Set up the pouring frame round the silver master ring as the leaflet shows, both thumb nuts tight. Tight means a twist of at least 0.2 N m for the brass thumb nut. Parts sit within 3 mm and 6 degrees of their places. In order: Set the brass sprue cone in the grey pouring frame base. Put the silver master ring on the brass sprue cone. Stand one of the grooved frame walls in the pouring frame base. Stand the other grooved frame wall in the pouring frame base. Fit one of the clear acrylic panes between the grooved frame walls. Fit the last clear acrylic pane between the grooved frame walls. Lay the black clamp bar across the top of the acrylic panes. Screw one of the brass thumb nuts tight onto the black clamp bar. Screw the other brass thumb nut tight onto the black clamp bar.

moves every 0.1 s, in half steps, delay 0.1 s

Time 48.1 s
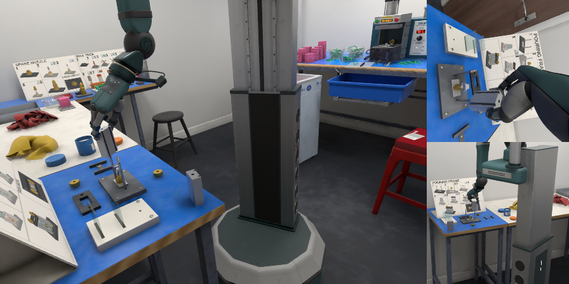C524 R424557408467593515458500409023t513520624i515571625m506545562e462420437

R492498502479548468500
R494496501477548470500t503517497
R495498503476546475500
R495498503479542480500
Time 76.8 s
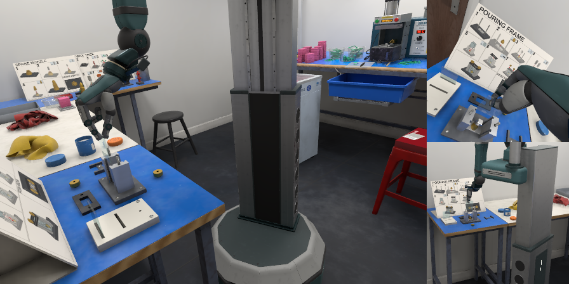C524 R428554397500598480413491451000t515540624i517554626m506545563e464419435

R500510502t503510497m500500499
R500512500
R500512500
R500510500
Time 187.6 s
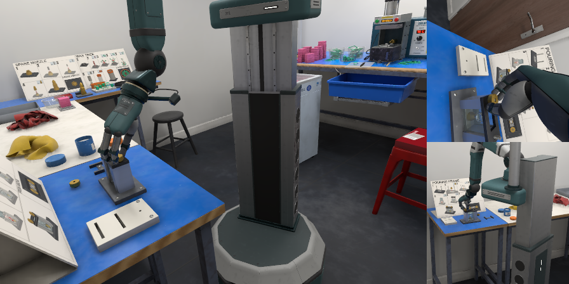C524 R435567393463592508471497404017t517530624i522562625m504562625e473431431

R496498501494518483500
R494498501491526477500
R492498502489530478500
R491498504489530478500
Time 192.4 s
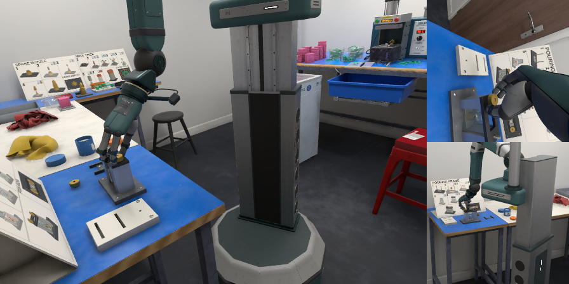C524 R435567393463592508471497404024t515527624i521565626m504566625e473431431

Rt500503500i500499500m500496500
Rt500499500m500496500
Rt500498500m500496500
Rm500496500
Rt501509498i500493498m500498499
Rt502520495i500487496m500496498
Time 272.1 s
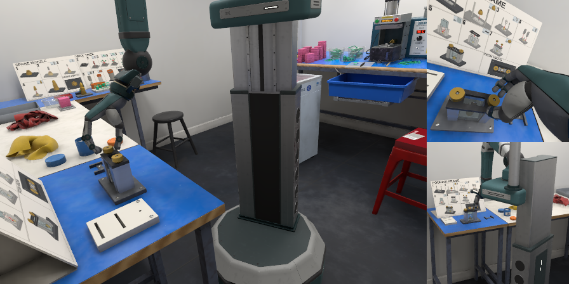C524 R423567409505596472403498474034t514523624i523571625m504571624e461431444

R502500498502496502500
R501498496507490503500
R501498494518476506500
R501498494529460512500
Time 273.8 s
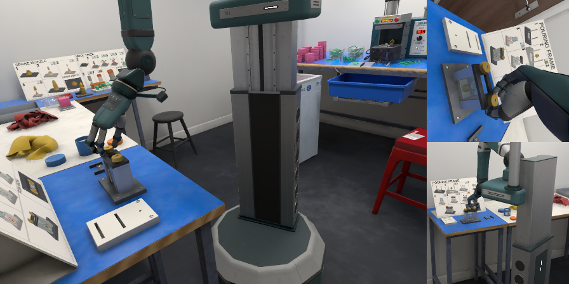C524 R424566408465593514458498409042t515519625i521576625m504575625e466429440

R510454510488508503500i500505500
R520448518475516506500
R533448530459524511500i500499500
R545450539447528512500
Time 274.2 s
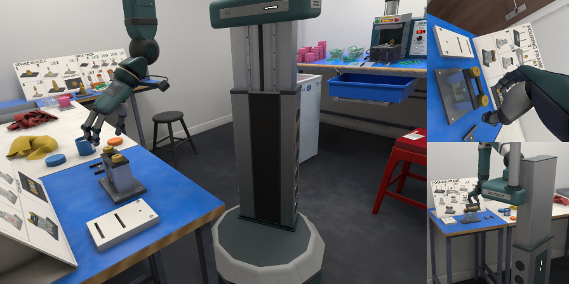C524 R426557409463593507453489412060t515510625i521585625m504584625e467423442

R551454546441528511500
R553462548439526511500
R553470548443520510500
R548480541453514508500
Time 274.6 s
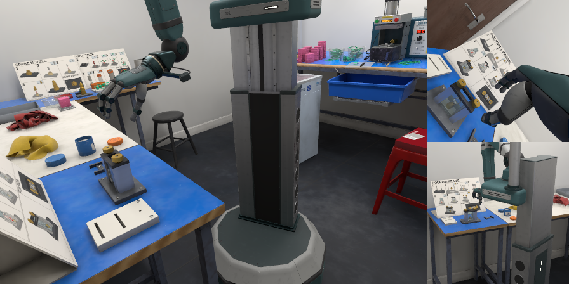C524 R437546418454585476439450438061t515509625i521584625m504585625e464430442

R535496531467510507500
R523506520480506504500
R510508510490502502500
hold
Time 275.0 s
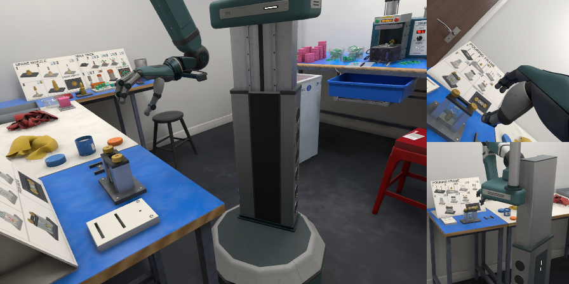C524 R444545423449577461438436454061t515509625i521584625m504585625e461440441

hold
hold
hold
hold
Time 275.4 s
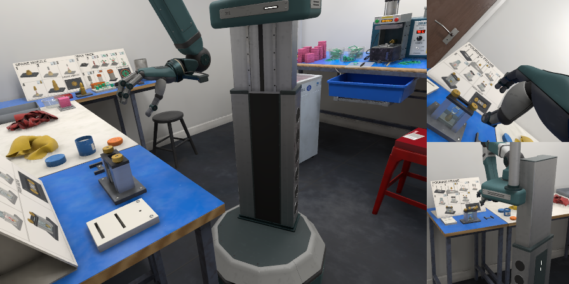C524 R444545423449577461438436454061t515509625i521584625m504585625e461440441

hold
hold
hold
hold
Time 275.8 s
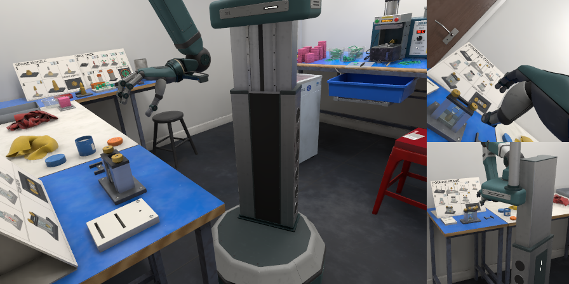C524 R444545423449577461438436454061t515509625i521584625m504585625e461440441

hold
hold
hold
hold
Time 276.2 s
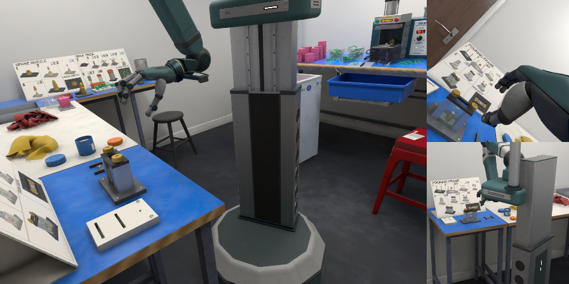C524 R444545423449577461438436454061t515509625i521584625m504585625e461440441

done
